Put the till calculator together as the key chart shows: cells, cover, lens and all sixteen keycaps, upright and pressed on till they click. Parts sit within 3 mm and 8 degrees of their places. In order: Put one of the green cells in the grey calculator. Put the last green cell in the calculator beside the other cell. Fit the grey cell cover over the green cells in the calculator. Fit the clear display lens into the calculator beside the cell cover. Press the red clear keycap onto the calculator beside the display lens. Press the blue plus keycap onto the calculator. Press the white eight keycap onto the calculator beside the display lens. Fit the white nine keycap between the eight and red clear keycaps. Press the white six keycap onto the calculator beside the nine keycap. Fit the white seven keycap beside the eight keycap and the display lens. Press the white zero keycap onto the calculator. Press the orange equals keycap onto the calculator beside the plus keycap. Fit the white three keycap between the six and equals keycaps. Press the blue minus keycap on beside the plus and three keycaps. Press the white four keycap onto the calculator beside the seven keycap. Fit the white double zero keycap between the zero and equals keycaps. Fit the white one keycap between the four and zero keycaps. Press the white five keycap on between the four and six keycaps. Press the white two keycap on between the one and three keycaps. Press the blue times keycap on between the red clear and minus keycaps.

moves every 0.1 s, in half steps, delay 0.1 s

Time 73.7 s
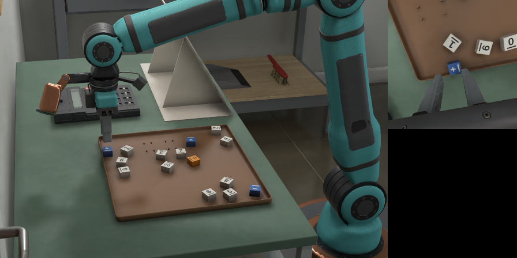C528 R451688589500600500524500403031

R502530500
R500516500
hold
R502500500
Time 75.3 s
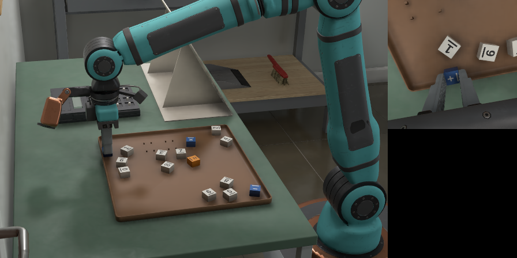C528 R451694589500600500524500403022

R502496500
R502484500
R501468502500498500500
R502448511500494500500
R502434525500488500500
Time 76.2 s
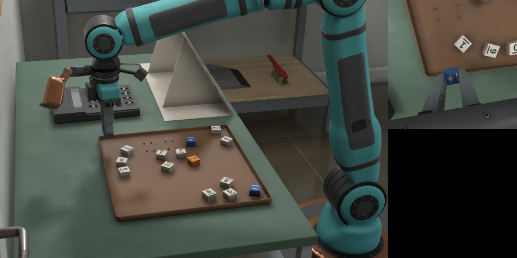C528 R452681597500600500539500408022

R503470585502452501500
R503476589502452501500
R504484589500452500500
R505486589500452500500
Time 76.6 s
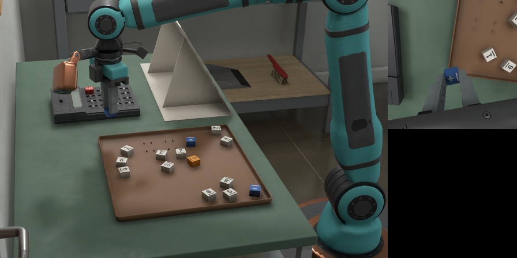C528 R452676610500600500560500420022

R504492589500452500500
R503494589501452499500
R505496587502452499500
R505496585502454499500
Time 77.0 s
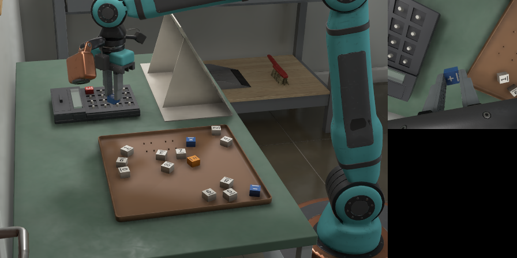C528 R452675627500600499583500444022

R504498587501454502500
R502498587501454502500
R503498586502454499500
R505498585502454499500
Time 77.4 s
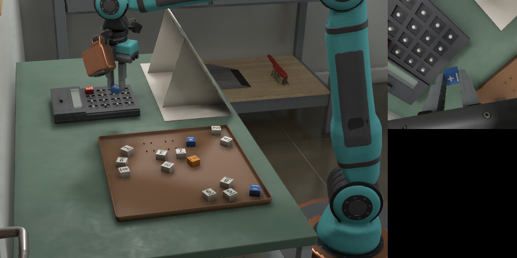C528 R453675640499600499594500466022

R505498586502454499500
R505498585500454500500
R505500584502454500500
R505504580502456500500
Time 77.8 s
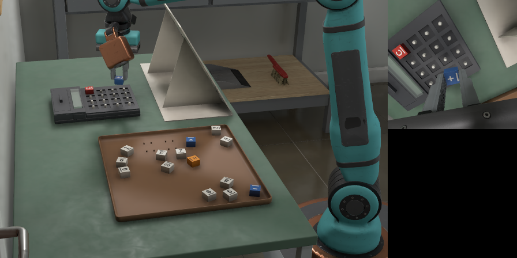C528 R453675657500600499600500497022

R505512576502462500500
R505518569500468500500
R502530557500478500500
R502538541502486500500
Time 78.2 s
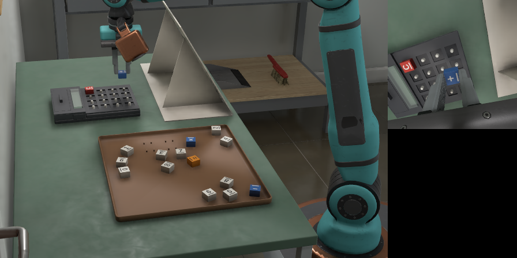C528 R453677670500600499598500520022

R501536521
R502528507
R504514501
R502506499500500500500
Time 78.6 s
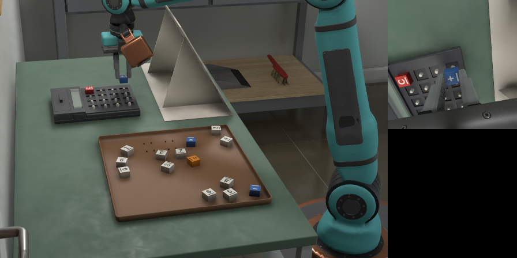C528 R453684674500600500597500524022

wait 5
R502496499
hold
hold
R502506499
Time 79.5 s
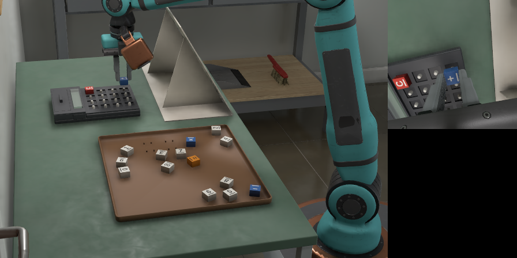C528 R453684674500600500597500524022

R502514499
R502520499
R503520497
R503520497
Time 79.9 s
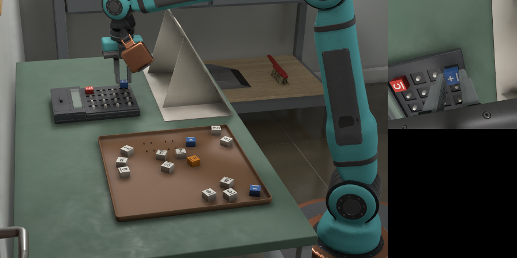C528 R453687674500600500597500524022

R502520499
R502520500
R502516499
R502516499
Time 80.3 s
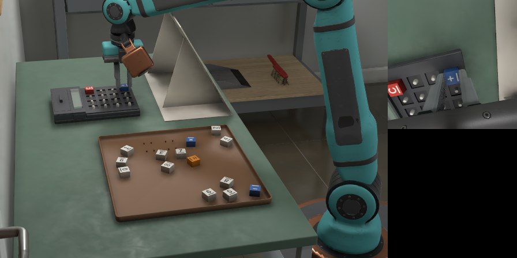C528 R454690674500600500597500524022

hold
R502506499
R502496499
R502494499
hold
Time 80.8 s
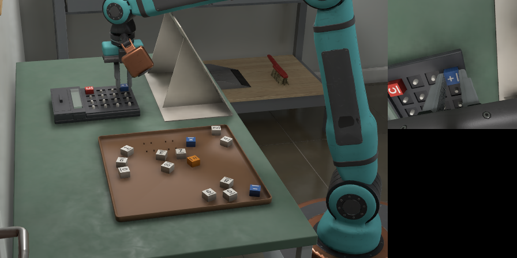C528 R453690674500600500597500524022

hold
R502494499500500502510
R502494499500500502509
hold
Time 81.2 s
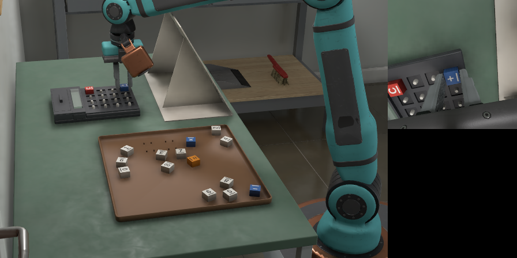C528 R454690674500600500597500524032

hold
R502494499
R502484499
R503470497
R506454483
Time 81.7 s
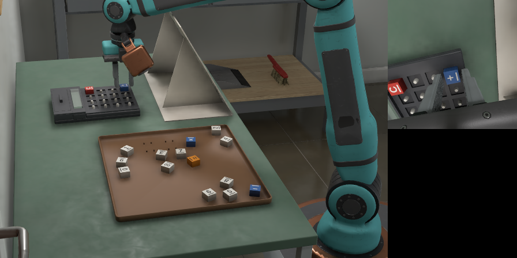C528 R454689674500600500597500524031

R511442466500504500500
R522440435500508500500
R530446413500512500500
R538458390500516500500
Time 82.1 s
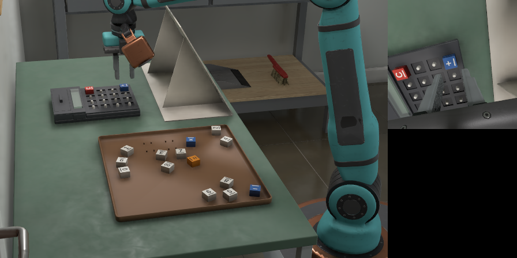C528 R455680670500600500597500522031

R542470378500520500500
R544484372500522500500
R548492372500522500500
R551496373498522500500
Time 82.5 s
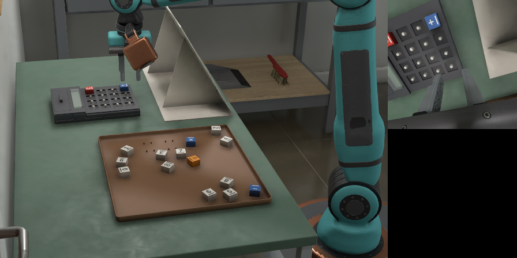C528 R461675650500600501599500512031

R552498374498522500500
R556498374498522500500
R559498375498522500500
R563498377498522500500
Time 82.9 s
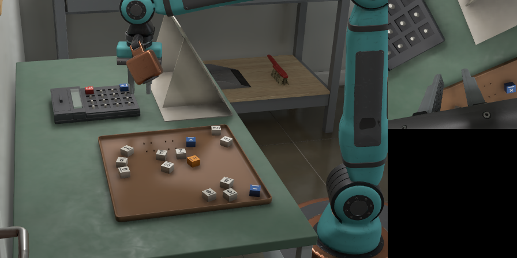C528 R470675628500600501600500498031

R565498378498522500500
R570498381498522500500
R572498384498522500500
R577498387498522500500
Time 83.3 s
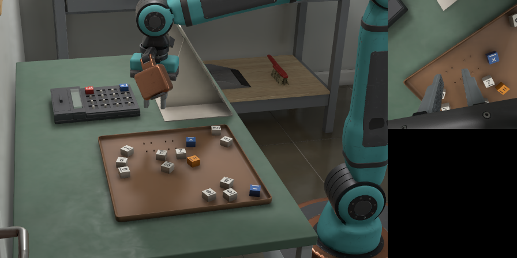C528 R482675605500600501599500483031

R578498387498522500500
R582500389498522500500
R586500393498522501500
R588504395498522499500
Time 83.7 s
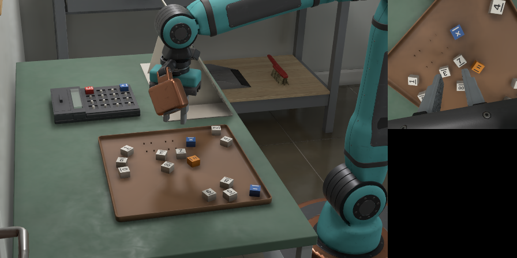C528 R494675588499600501596501472031

R589508399497522499500
R587518402497522499500
R583528408497520499500
R576538420498518501500
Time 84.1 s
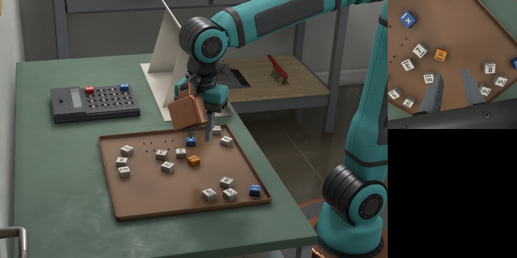C528 R509676570500600501591501459031

R563546434497514499500
R547554451499510498500
R532556467
R517554481
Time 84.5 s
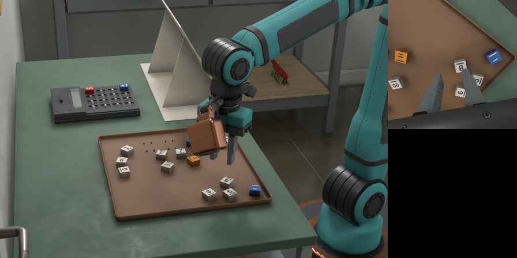C528 R520684558500600500587501451031

R509546492498502501500
R503534498
R503524501
R501512502
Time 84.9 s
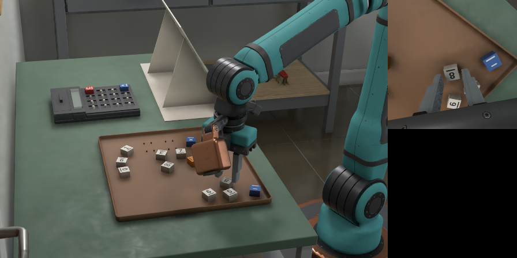C528 R522692555500600500586500450031

hold
hold
hold
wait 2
R501498502
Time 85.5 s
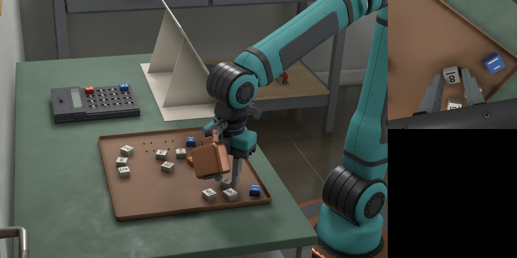C528 R522694555500600500586500450031

hold
hold
R502498503500500500469
hold
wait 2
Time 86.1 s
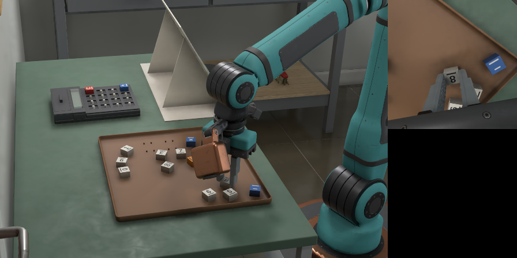C528 R522694556500600500586500450022

R500492500
R500478500
R496458505
R489440513500502500500
R474430531500506500500
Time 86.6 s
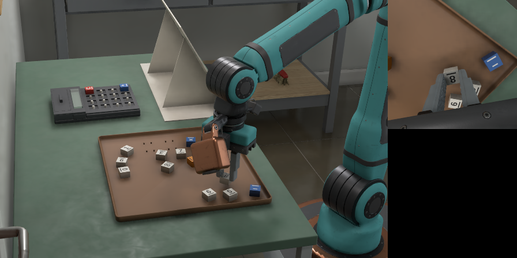C528 R521689556500600500586500450022

R453428555500512500500
R434436577500518500500
R420448592500522500500
R412464599501524502500
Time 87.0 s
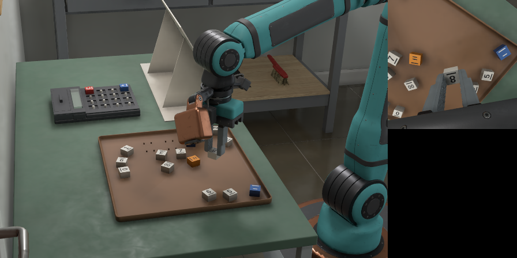C528 R511678567500600499581499442022

R406476603503524500500
R406488604503526500500
R406494606503526500500
R405498607501526501500
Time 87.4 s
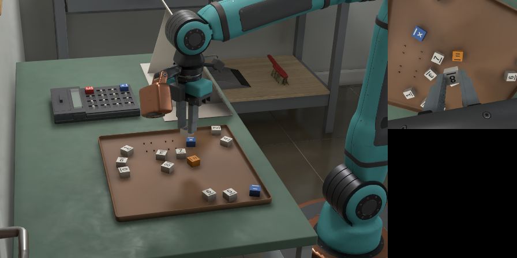C528 R495675585501600499572499430022

R405498606501524501500
R405498606501524501500
R406500606501526501500
R405500606503526503500
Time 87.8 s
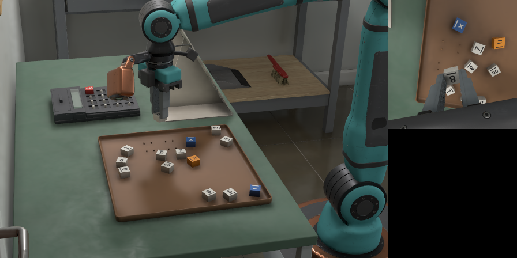C528 R481675600501600499562499422022

R404500606503526502500
R407500606503526500500
R407498604502526501500
R406498605502524501500
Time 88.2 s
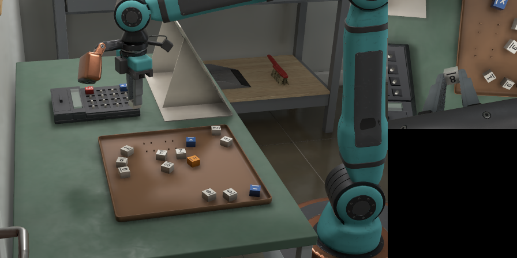C528 R464675618500600499549499413022

R406498604502524501500
R407500604502524501500
R409502600502524501500
R416508591502522501500
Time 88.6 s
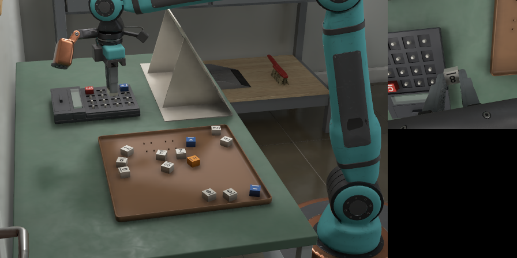C528 R446675639500600499534499406022

R426516582502518501500
R442528563502512501500
R460538545502508501500
R477538525
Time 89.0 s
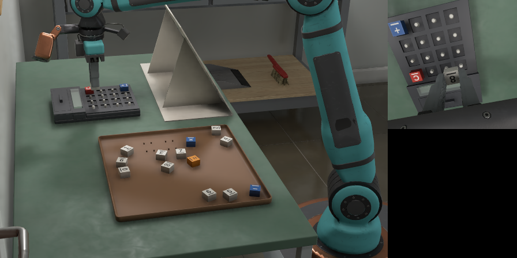C528 R435679651500600500525500403022

R491534512
R499524504
hold
hold
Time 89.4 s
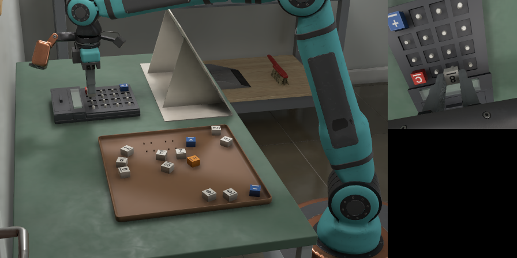C528 R433684653500600500525500403022

hold
hold
hold
R501496496
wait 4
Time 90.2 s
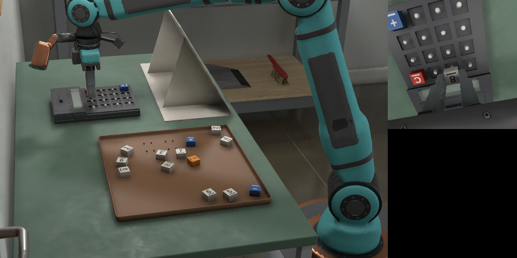C528 R433684652500600500525500403022

R502506499
R504514499
R504520499
R504520499
R502520499
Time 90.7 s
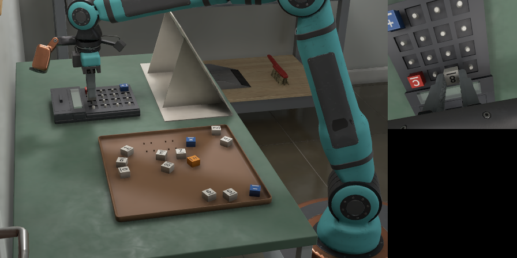C528 R434687652500600500525500403022

R502520499
R500520498
R502516499
R502516499
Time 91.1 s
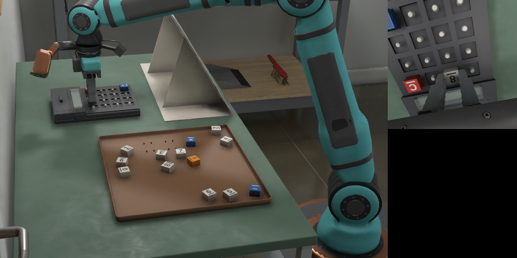C528 R434690652500600500525500403022

R502514499
R502504499
R502494499
R502492499
hold
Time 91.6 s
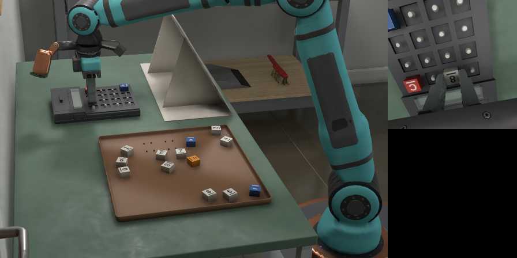C528 R433690652500600500525500403022

hold
R502492499500500500510
R502492499500500500509
R502492499
R502484499
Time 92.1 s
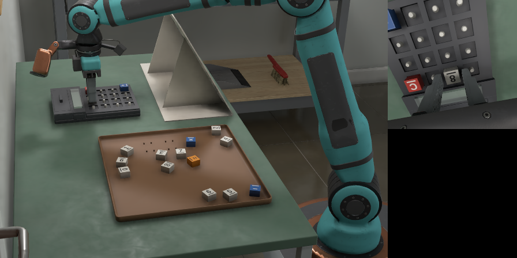C528 R434689652500600500525500403031

R503470497
R508454484
R515442467500504502500
R526440436500508500500
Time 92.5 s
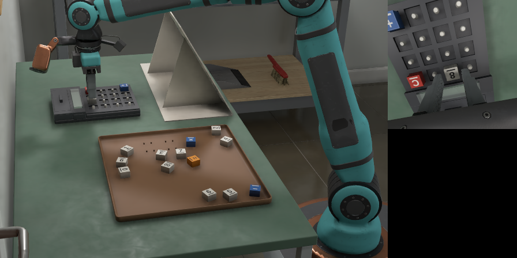C528 R434684651500600500524500403031

R534444414500512500500
R540460390500516500500
R546472379500518500500
R548486373500518500500
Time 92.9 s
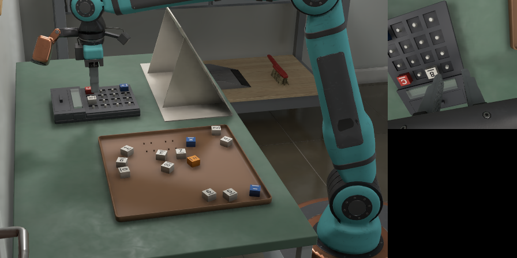C528 R439676636500600500517500401031

R549490370500518500500
R549496371500518500500
R550496370498518500500
R550502371498518500500
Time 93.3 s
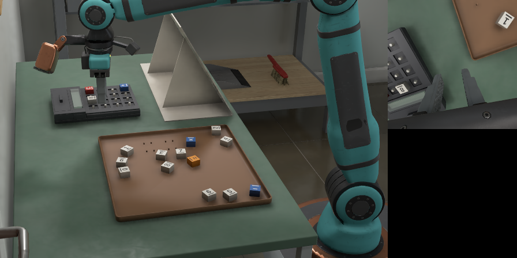C528 R446675617500600501507501400031

R548506374498518500500
R546516379498518500500
R543528386498516500500
R538538399498514500500
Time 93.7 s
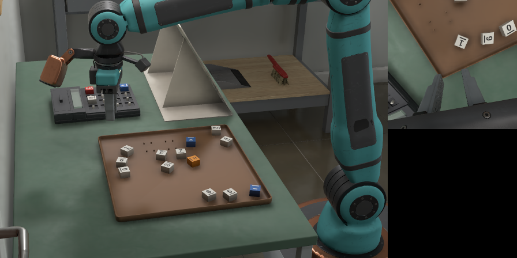C528 R455676595500600500497500400031

R535546414500512500500
R525552436500510500500
R518556458
R510554479
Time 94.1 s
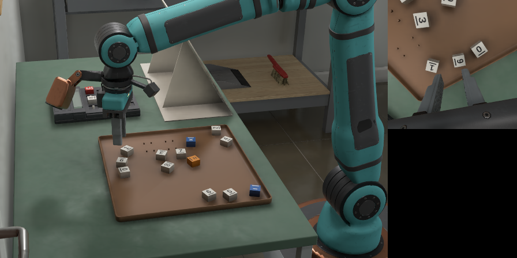C528 R461685578500600501488501401031

R505546491
R504534498
R502522500
R502510502
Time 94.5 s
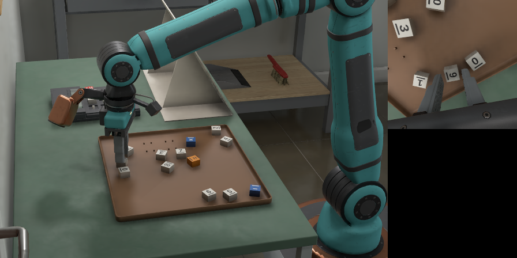C528 R462693576500600500488500401031

hold
hold
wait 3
R500500502
hold
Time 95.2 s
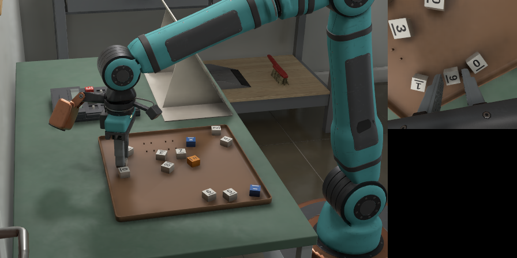C528 R462694576500600500488500401031

hold
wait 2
R502496502500500500469
hold
hold
